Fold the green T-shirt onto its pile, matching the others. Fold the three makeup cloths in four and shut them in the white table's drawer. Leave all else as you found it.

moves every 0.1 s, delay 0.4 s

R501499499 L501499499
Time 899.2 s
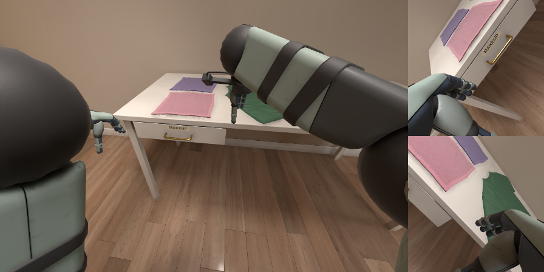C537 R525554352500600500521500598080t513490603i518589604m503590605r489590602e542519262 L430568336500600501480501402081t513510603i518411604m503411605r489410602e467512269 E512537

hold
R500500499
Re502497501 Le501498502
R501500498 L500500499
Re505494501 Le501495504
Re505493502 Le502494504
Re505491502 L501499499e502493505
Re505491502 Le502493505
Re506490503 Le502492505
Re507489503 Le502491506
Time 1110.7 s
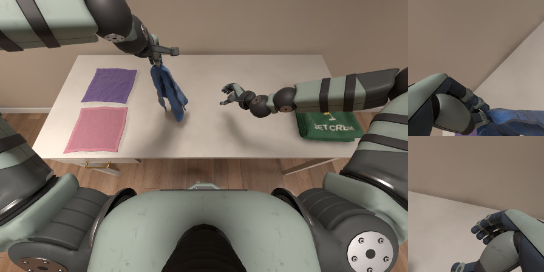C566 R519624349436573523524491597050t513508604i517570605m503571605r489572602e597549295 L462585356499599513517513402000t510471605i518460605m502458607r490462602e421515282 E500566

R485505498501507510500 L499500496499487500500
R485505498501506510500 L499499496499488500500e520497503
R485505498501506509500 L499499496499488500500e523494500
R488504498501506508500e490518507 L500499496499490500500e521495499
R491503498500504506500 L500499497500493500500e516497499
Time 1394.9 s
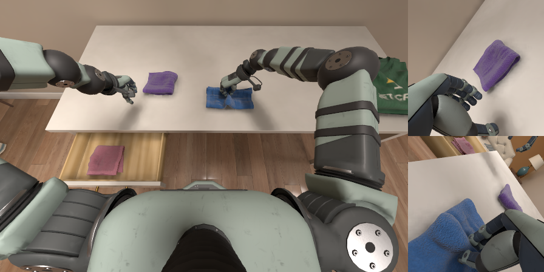C566 R527635364500600500400500500004t513523605i518540605m504541606r489538602e573552308 L431611342500600500501500400041t513487604i518434605m504434605r490434602e409514271 E500566

R501480498
R500480498
R500480498
R500481497
R500481496e503494497
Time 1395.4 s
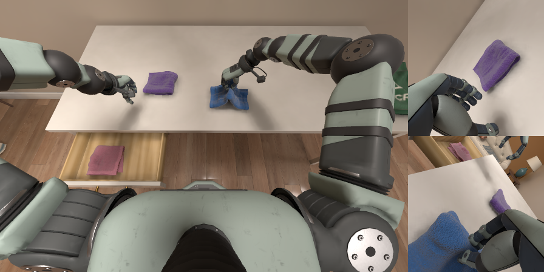C566 R527625364500600500400500500004t513523605i518540605m504541606r489538602e574546306 L431611342500600500501500400041t513487604i518434605m504434605r490434602e409514271 E500566

R501480496
R501481496
R500480496
R500481494
R500482493
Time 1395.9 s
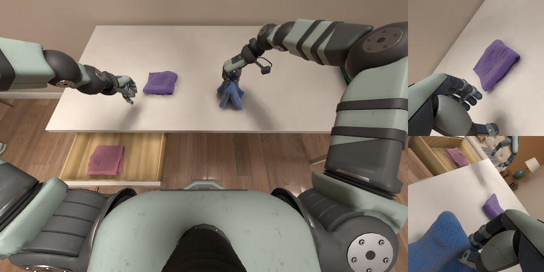C566 R527614363500600500400500500004t513523605i518540605m504541606r489538602e576540303 L431611342500600500501500400041t513487604i518434605m504434605r490434602e409514271 E500566

R501482492
R501483491
R500486492
R500490493
hold
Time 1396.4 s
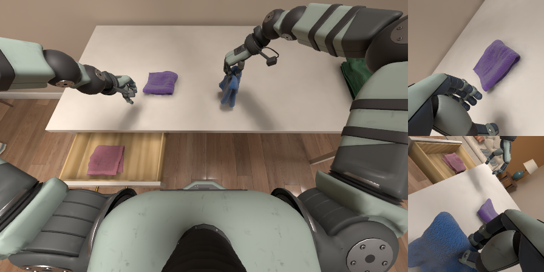C566 R527604360500600500400500500004t513523605i518540605m504541606r489538602e577533299 L431611342500600500501500400041t513487604i518434605m504434605r490434602e409514271 E500566

hold
hold
hold
hold
R502499498
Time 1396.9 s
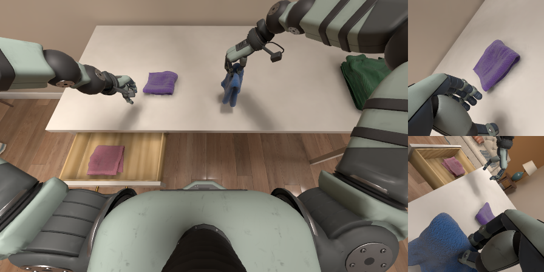C566 R527600358500600500400500500004t513523605i518540605m504541606r489538602e579530297 L431611342500600500501500400041t513487604i518434605m504434605r490434602e409514271 E500566

hold
hold
hold
hold
hold
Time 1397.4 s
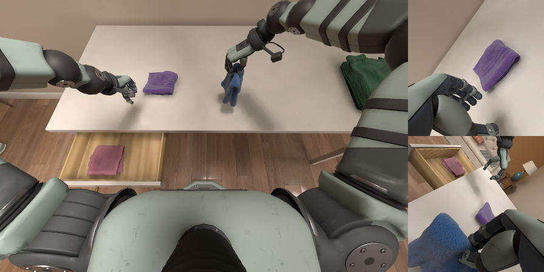C566 R527600358500600500400500500004t513523605i518540605m504541606r489538602e579530297 L431611342500600500501500400041t513487604i518434605m504434605r490434602e409514271 E500566

hold
hold
hold
hold
hold
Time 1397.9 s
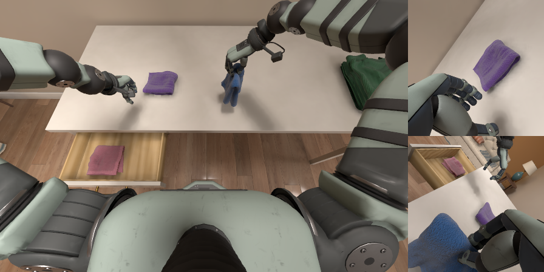C566 R527600358500600500400500500004t513523605i518540605m504541606r489538602e579530297 L431611342500600500501500400041t513487604i518434605m504434605r490434602e409514271 E500566

hold
B497505503
B489517510
L498499498500500499500 B481530518
B475538524
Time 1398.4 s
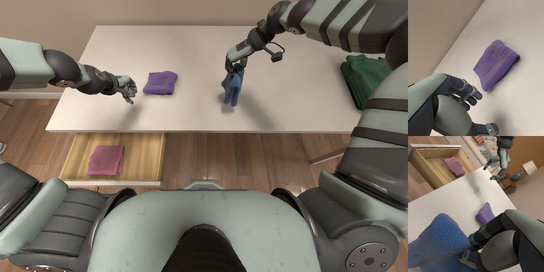C566 R527600358500600500400500500004t513523605i518540605m504541606r489538602e579530297 L431611342500600500501500400041t513487604i518434605m504434605r490434602e409514271 E500566

B475538524
R498499498500500499500 B480531519
B489517511
B497508505
B502513508
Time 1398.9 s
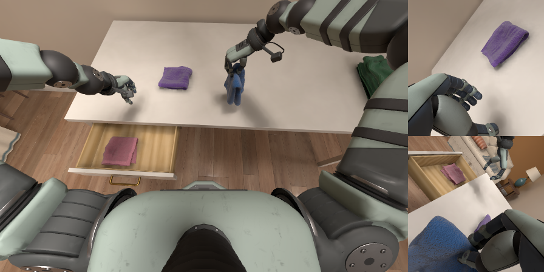C566 R527600357500600500400500499004t513523605i518540605m504541606r489538602e580530297 L431611342501600500501500400041t513487604i518434605m504434605r490434602e409514271 E500566

B504527516
B504541524
B504548528
B504548528
B503541524
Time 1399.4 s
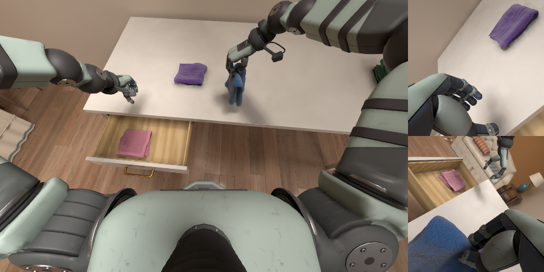C566 R526601358499600499400499500004t513523605i518540605m504541606r489538602e574531296 L429611342499600500501500400041t513487604i518434605m504434605r490434602e404514271 E500566

B502528516
B501513508
hold
hold
hold
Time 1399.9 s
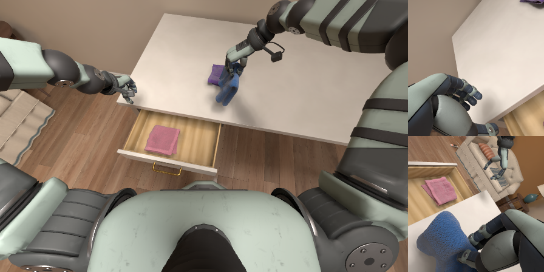C566 R529600358501600499400501500004t514523605i518540605m504541606r489538602e581530296 L432612342501600500501500400041t513487604i518434605m504434605r490434602e411514271 E500566

hold
hold
hold
hold
hold
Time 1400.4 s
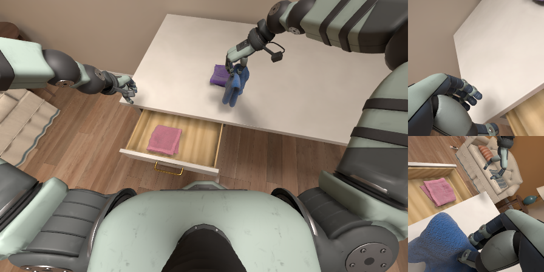C566 R527600358500600499400500500004t514523605i518540605m504541606r489538602e578530297 L431611342500600500501500400041t513487604i518434605m504434605r490434602e408514271 E500566

hold
hold
hold
hold
hold
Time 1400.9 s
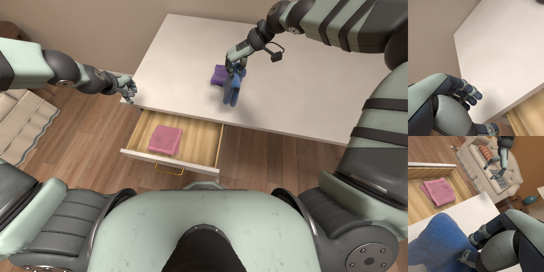C566 R527600358500600500400500500004t514523605i518540605m504541606r489538602e578530297 L431611342500600500501500400041t513487604i518434605m504434605r490434602e408514271 E500566

hold
hold
hold
hold
hold
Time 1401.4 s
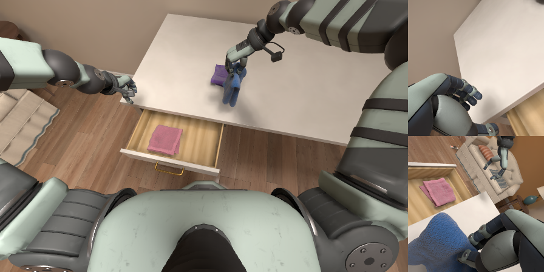C566 R527600358500600500400500500004t514523605i518540605m504541606r489538602e578530297 L431611342500600500501500400041t513487604i518434605m504434605r490434602e408514271 E500566

hold
hold
hold
hold
hold
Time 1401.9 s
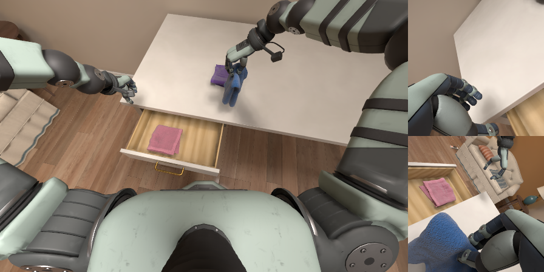C566 R527600358500600500400500500004t514523605i518540605m504541606r489538602e579530297 L431611342500600500501500400041t513487604i518434605m504434605r490434602e408514271 E500566

hold
hold
hold
hold
hold
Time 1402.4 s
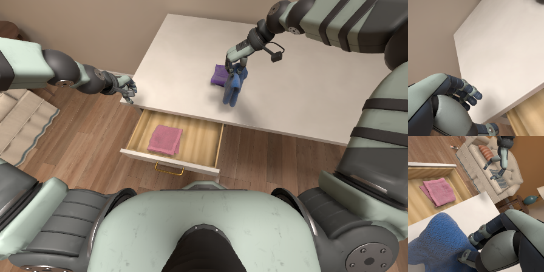C566 R527600358500600500400500500004t514523605i518540605m504541606r489538602e579530297 L431611342500600500501500400041t513487604i518434605m504434605r490434602e408514271 E500566

hold
hold
hold
hold
hold
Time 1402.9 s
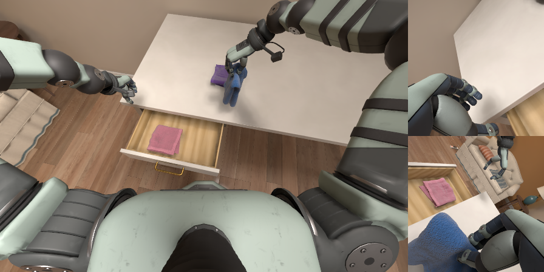C566 R527600358500600500400500500004t514523605i518540605m504541606r489538602e579530297 L431611342500600500501500400041t513487604i518434605m504434605r490434602e408514271 E500566

hold
hold
hold
hold
hold
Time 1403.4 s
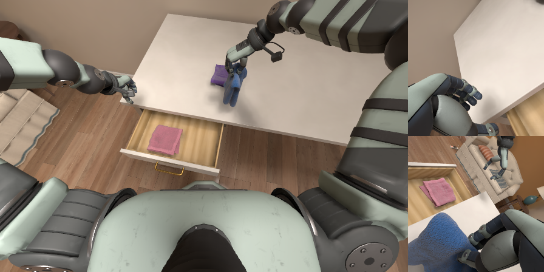C566 R527600358500600500400500500004t514523605i518540605m504541606r489538602e579530297 L431611342500600500501500400041t513487604i518434605m504434605r490434602e408514271 E500566

hold
hold
hold
hold
hold
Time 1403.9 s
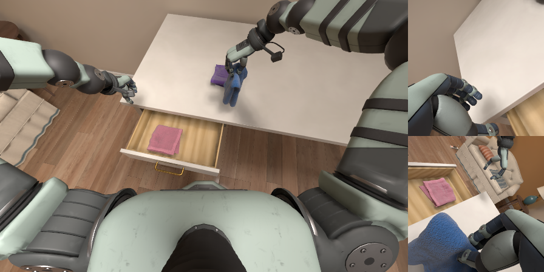C566 R527600358500600500400500500004t514523605i518540605m504541606r489538602e579530297 L431611342500600500501500400041t513487604i518434605m504434605r490434602e408514271 E500566

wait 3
R496499494500501501500
R490500489500502502500
R484500483500502502500
R480500479501503503500
R479500478501504503500
R478501477500504503500
R478502478500503503500
R478502478500503504500
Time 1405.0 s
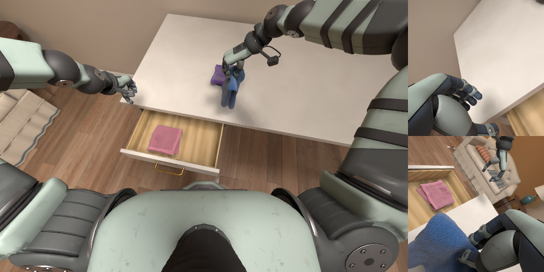C566 R522601353498600500400498502004t514523605i518540605m504541606r489538602e581528294 L431611342500600500501500400041t513487604i518434605m504434605r490434602e408514271 E500566

R479502478500503504500
R480502478501502504500
R479501478501502505500
R479502477500502505500
R479503477500501504500
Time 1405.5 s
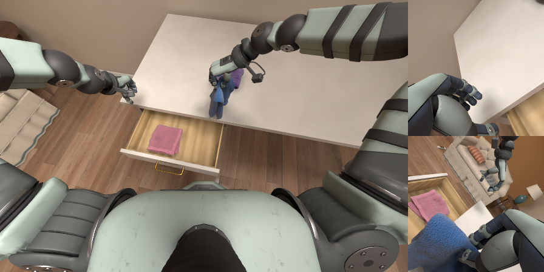C566 R510602341491600501401491510004t513524605i518541605m504541606r489538602e582526292 L431611342500600500501500400041t513487604i518434605m504434605r490434602e408514271 E500566

R479503478501501504500
R479503478501502505500
R478504478501502505500e496507507
R478506480500502506500
R478508483501502506500
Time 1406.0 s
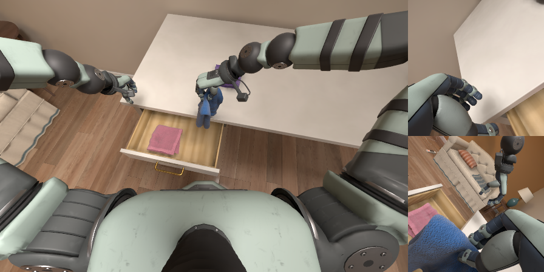C566 R498603330484599502402483513004t513524605i518541605m504541606r489538602e581526293 L431611342500600500501500400041t513487604i518434605m504434605r490434602e408514271 E500566

R477512486501502506500
R478517490501502506500
R480520493501501506500
R483523494501501506500
R486524496501502506500
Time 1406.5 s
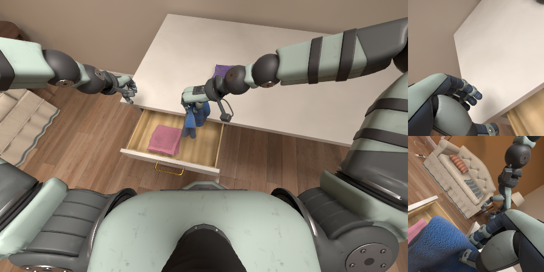C566 R485607320474596505405473516004t513524605i518541605m504542607r489538602e577531298 L431611342500600500501500400041t513487604i518434605m504434605r490434602e408515271 E500566

R487526497501502506500
R489527499501501505500m501487492
R491527500501500504500
R495523500501500503500
R498516499501500502500
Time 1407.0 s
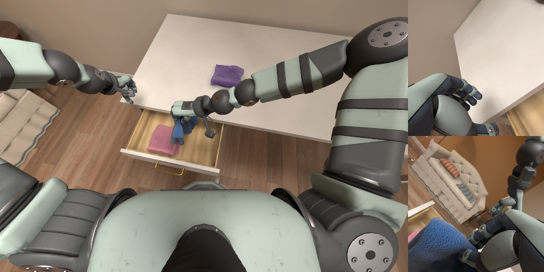C566 R474620317464593507409463518004t513525605i518541605m504542607r489538602e571544306 L431611342500600500501500400041t513487604i518434605m504434605r490434602e409514271 E500566

R500508499
R500502499500500501500
hold
hold
hold
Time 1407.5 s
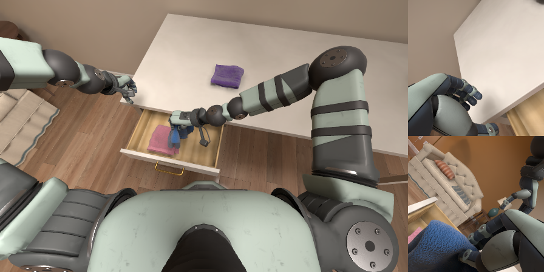C566 R470632317459591508411458518004t513525605i518541605m502542607r489538602e568556310 L431611342500600500501500400041t513487604i518434605m504434605r490434602e409514271 E500566

hold
hold
hold
hold
hold
